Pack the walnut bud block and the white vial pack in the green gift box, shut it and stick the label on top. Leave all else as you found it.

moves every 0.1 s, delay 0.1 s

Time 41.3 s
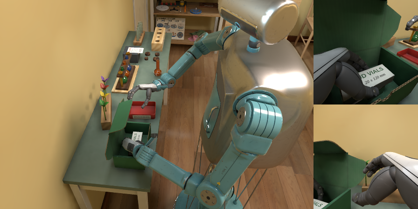C542 R471707480460551424414451512056t515511624i521582625m504583625e561658545 L472729433515570570597505474043t516485624i521426625m505428625e547691352

R478508499494510485500
R481506494496509488500
R486503492496506492500
R488501492496504494500e495508491
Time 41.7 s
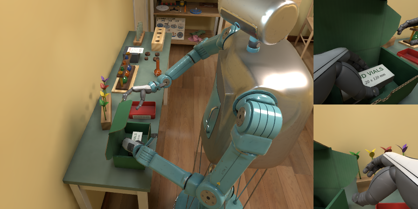C542 R463711480460553425408471528056t515511624i521582625m504583625e562664540 L472729433515570570597505474043t516485624i521426625m505428625e547691351

R489502489498504494500e486498496
R495504481499503496500e484495498
R504504477500502498500t500501500i500499500e488496499
R512501485500502499500t500506500i500496500m500498500
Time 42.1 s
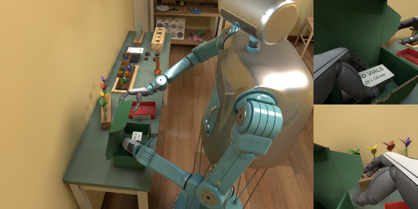C542 R460712474461553425408480533056t515511624i521582625m504583625e557666537 L472729433515570569597505474043t516485624i521426625m505428625e547691352

R517500494499502499500t500502500i500497500m500497500
R519499496498503498500t500503500m500499500
R519497495498504498500t500506500i500496500m500498500
R518494492498504498500t501512499i500492500m500497500
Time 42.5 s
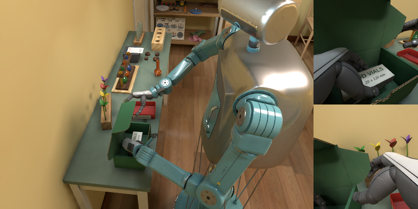C542 R467712470459552425409482537052t515514624i521581625m504581625e559664539 L472729433515570569597505474043t516485624i521426625m505428625e547691352

R517492488497505497500t500509499i500493499m500498499
R515490482496506497500t500508498i500492499m500498499
R512490478496506497500t500501500i500496500m500500499
R509491475496506496500t500503499i500495499m500499500
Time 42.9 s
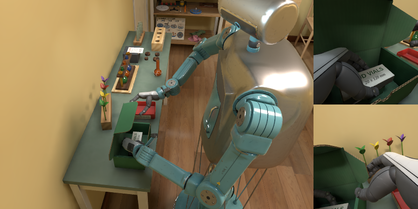C542 R473709466456552427411486544039t516524623i521578625m504578625e560663541 L472729433515570569597505474043t516485624i521426625m505428625e547691351

R504492473496506496500t500497501i500498500m500501501
R497494471496506497500t500499501i500495500m500496501
R490496470496506497500t500499501i500495500 Li501505499m499503500
R484497472496506497500t500503500i500494500m500495500
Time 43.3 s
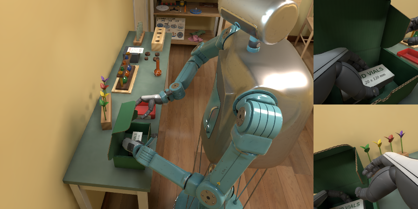C542 R476705455451550428416495554038t516524623i521576625m504578625e557668535 L472729433515570569597505474043t516485624i521426625m505428625e547691351

R480497476497505498500t500505499i500493499m500496499
R479498481498504499500t500507499i500494499m500496499
R479499486499504500500t500506499i500495499m500496499
R479500491t500506499i500496500m500496500
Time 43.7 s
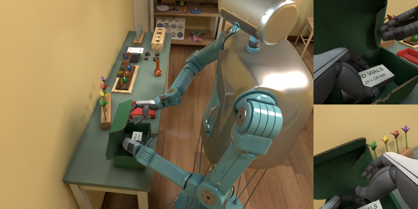C542 R469704444447548430420500560026t516529623i520568624m504572624e549674525 L472729433515570569597505474043t516485624i522425625m505428625e547691352

R480501494499502500500m500497500
R480501496499502500500t500507498i500495499m500496500
R485502497500502500500t501507498i500494499m500496500
R499505497501502500500t501507499i500494499m500496500
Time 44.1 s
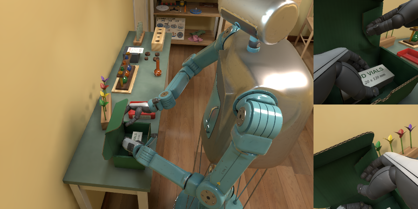C542 R460704441444547432423500563015t516535622i520563624m504567624e544675519 L472729433515570569597505474043t516485624i522425625m505428625e547691352

R513508496502503499500t500505499i500496499m500497500
R526512494502505497500t500504499i500496499m500497500
R533515492503506497500t500504499m500497500
R536516492504506497500t499488504i501507503m500502502e515513490
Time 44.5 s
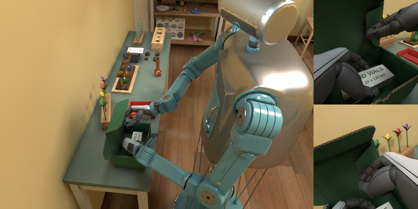C542 R463706440442549435425500566003t516542621i520557623m504562624e546678516 L472729433515570569597505474043t516485624i522425625m505428625e547691352

R533515493503506497500t499488504i501509503e513511490
R524511494502505497500t499489503i501507502
R516508496502503498500
R507504498
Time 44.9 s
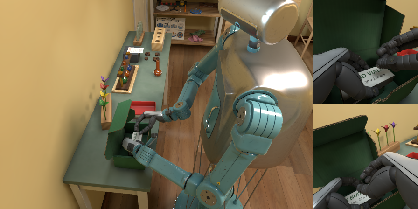C542 R478713437439555443432500573016t515532624i521563625m504563625e552683512 L472729433515570570597505474043t516485624i522425625m505428625e547691352

hold
hold
Ri500499500
hold
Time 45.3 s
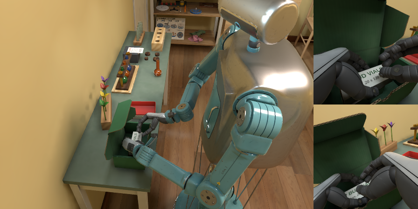C542 R480714437439556444433500574018t515531624i521564625m504564626e553684511 L472729433515570570597505474043t516485624i522425625m505428625e547691352

hold
L501504499
L501499499t496489498m500502500
L501498499t499495500i500502500m500501500
Lt501501500i500499500m500501499
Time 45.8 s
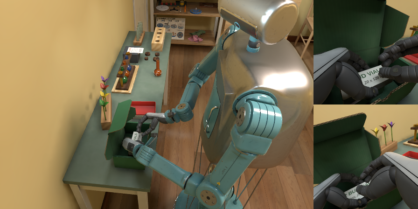C542 R480714437439556444433500574018t515531624i521563625m504564626e553684511 L472729433515571569597504474043t514485624i522425625m504427625e547691351

Lt502502500m500500499
Lt502502500i500498500m500499500
L500499500t501502500i500498500m500498500
Lt501503500i500496500m500496500
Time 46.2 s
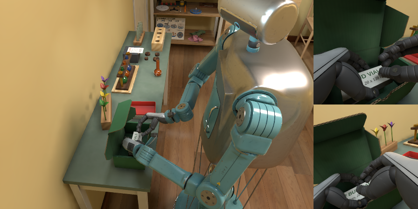C542 R480714437439556444433500574018t515531624i521563625m504564626e553684511 L472729433516571569596504474048t515488624i522423625m505426625e547691351

Lt500505500i500493500m500490500
Lt500503500i499494500
Lt500501500
hold
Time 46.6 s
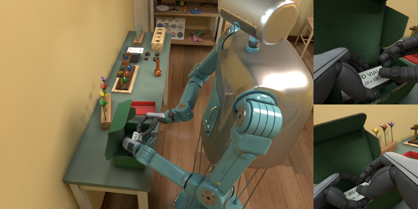C542 R480714437439556444433500574018t515531624i521563625m504564626e553683511 L472729433516571569596504474059t515491624i522417625m505418625e547691351

L500492500t500499500
L500481500t500497500i500501500m500501500
L501475490501498503500t500495500i500502500
L501473475503495506500t500498500i500501500
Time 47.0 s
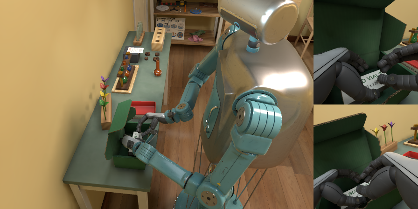C542 R480714437439556444433500574018t515531624i521563625m504564626e553683511 L472725433516571569596504474059t515490624i521416625m505416625e547691351

R496503497499499497500 L500476461505492509500m500501500
R489508492499498493500 L498481453507491510500
R483512489499497490500 L495488449507492511500
R481515488499497489500 L492492448507493510500
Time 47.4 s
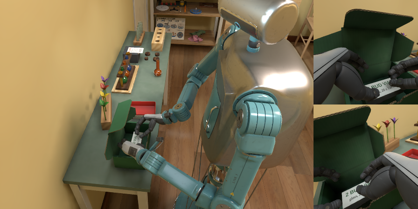C542 R477716434444559442431505572018t515531624i521563625m504564626e551683510 L472714416497566575597519486056t516488624i521418625m505417625e556690340

R485512491499498491500 L490495454507495509500
R493508496 L489496462506496507500e493477462
R498507499500499498500 L488498466504497505500e495484475
R499508500 L484498467504496505500e503498496
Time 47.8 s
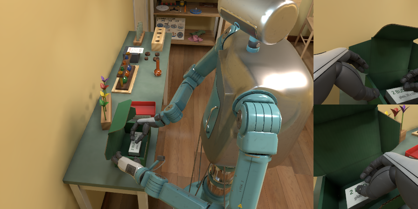C542 R472721431451564440430513571018t515531624i521563625m504564626e546682506 L467712399485559579595531495056t516488624i521418625m505417625e558681322

R499509500 L477498464505495505500
R501508500 L474499474506494500500
R502507500m499502501 L474502494505493492500
L478504508502492489500e466480481
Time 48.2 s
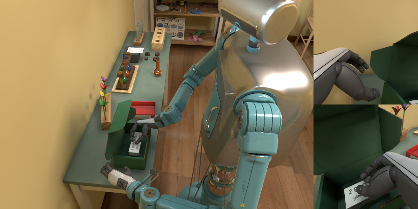C542 R472723431451564440430512570017t515531624i521563625m505561624e546682506 L457710385477552582594534505056t516488624i521418625m505417625e559683324

Rm499503502 L487503512501494492500e471480482
Rm498504502 L495499515502497496500e487496500
Rm498505503 L497500516502497496500e504516521
L501502515501497496500e515524530
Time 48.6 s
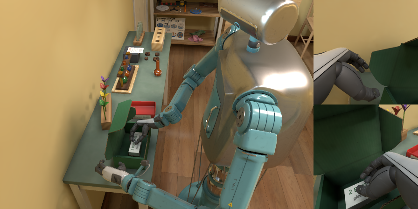C542 R472723431451564440430512570017t515531624i521563625m504561624e546682506 L452711391476553582596524513056t516488624i521418625m505417625e548677319

R502507500m499505503 L507503515i500501500m500501500
L514501511501498498500
Rm499506504 L518500504501497498500t500499500
Rm498507504 L519499500501497498500t500497500i500502500
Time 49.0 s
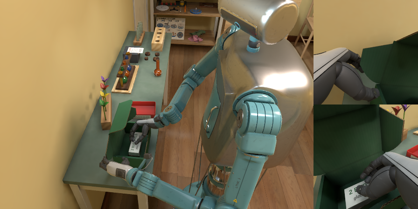C542 R472723431451564440430512570016t515531624i521563625m504561624e546682506 L456712396476553581597519517055t516488624i521418625m505418625e555686330

L519497500501497498500t500492500i500505500m500502500
Rm498508504 L519495503502496498500t500490500i500507500m500503500
L519493507502495497500
Rm499509504 L519491512502495497500t499503500i500502500
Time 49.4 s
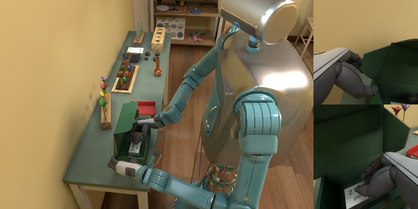C542 R472723431451564440430512570016t515531624i521563625m504561624e546682506 L464710397473552581596516522046t516480624i521420626m505420625e567689335

L518490517503494496500t499504500e527508534
Rm499510504 L516490523503493496500i500503500m500502500e522506535
L512491526503493496500t500500501i500501500m500501500e516504533
L506493529504494496500t500499500e508503532
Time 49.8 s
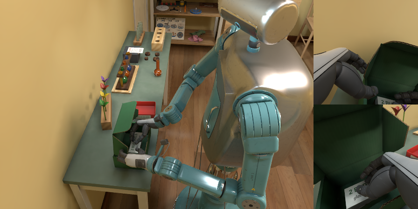C542 R472723431451564440430512570017t515531624i521563625m504562624e546682506 L471706404468551580594509532047t515483624i521419626m505422625e578693349

Rm498510504 L501495531504494496500t501494500i500503500m500501500e502503531
L494496531503494496500t501492499i501506500m500502500e494503528
Rm498511504 L489496530503495497500t501492498i501507499m500503499e488502524
Rm498511505 L490498521t500492498i500508499m500504499e485502506
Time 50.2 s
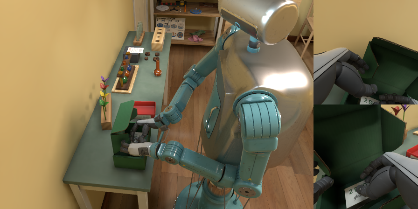C542 R472722431451564440430512570017t515531624i521563625m504562625e546683506 L471704415463549579591503541042t516479624i520420626m505423625e579694362

L495499510t499505501i500503500m500502500e485501484
L499500502500500500500e484501471
Le482499468
L499501501t500503500e481498469
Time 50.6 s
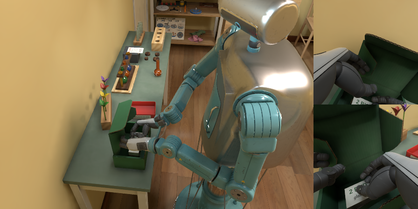C542 R472722431451564440430512570017t515531624i521563625m504563625e546682506 L469704420462548579590501543038t515479624i521427625m505426625e573694359

Rm499511504 Lt501500500i501500500e479496472
Rm499512504 L494501506501500499500e481498488
L488500512501498499500t500499500m500501500e482500504
L484500515501498500500e480500510
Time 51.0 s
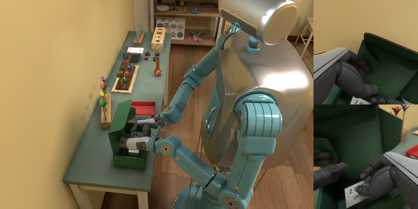C542 R472722431451564440430512570017t515531624i521563625m504563625e546683506 L467704421461548579590500544039t515480624i521427625m505426625e565693349

L482500513501498500500t500499500i500501500e479499507
L482501509t500497500e478498504
L484502507500499500500t500494499i499503500m500501500e480497501
Rm498512504 L496501499499501501500t500499500i500499500m500498500e490497490
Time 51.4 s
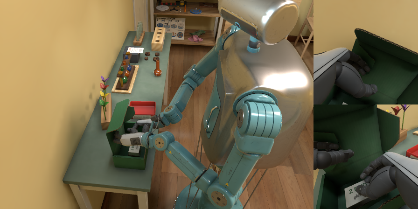C542 R472722431451564440430512570017t515531624i521563625m504563625e546683506 L460704426459547578588500547036t515478624i521428625m505427625e557693352

L511500489498503501500t500511501i500489501m500489501e502496477
R501508500 L522500475497507502500t500520501i500481501m500484501e510492459
L526500464496511503500t500519500i500481500m500484500e512484443
L520500456496514505500t500512499i500485498
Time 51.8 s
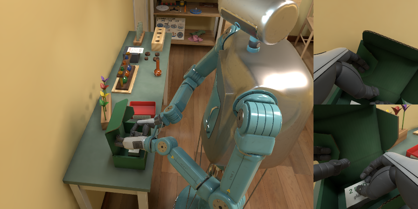C542 R472722431451564440430512570017t515531624i521563625m504563625e546683506 L465704421461548579590503543052t515486625i521420626m505418626e556691343

L509500452497515506500i500491498
L497500456501514503500i500498500
L487500464506512498500i500502501
L481499473510512494500
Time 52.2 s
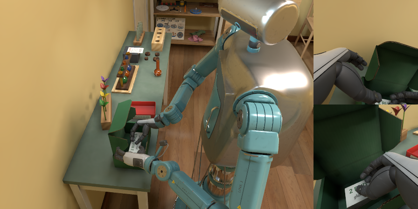C542 R472722431451564440430512570018t515531624i521563625m504564625e546683506 L470703401477548585597509521075t515497624i521405625m504409625e557678317

L479500480511512492500i500502500
L478499483510512490500i500501500
L478498485509511489500
Rm497512504 L478496487508510487500e456459500
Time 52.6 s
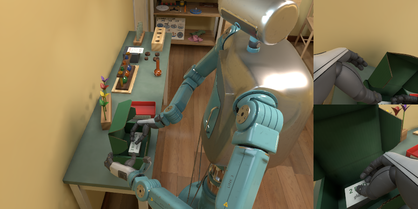C542 R472722431451564440430512570018t515531624i521563625m504564625e546683506 L462702392497535593600496505074t515498624i521408625m504408625e540660306

L479494490506509485500e461464506
L481490495502507483500e466465508
L483486500499504481500e470464509
L486484506498500481500e472461510
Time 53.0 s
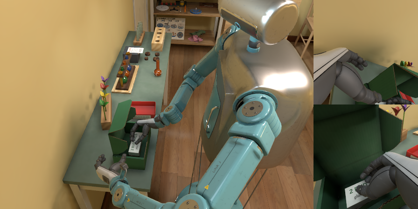C542 R472722431451564440430512570018t515531624i521563625m504564625e546683505 L454698389514527595596474493074t515498624i521408626m504408625e523645307

Rm498512505 L489484510496496482500e476458510
L494484514494494483500e477455513
Rm499512505 L497484517494492483500e478454517
L499485520494491484500e481453521
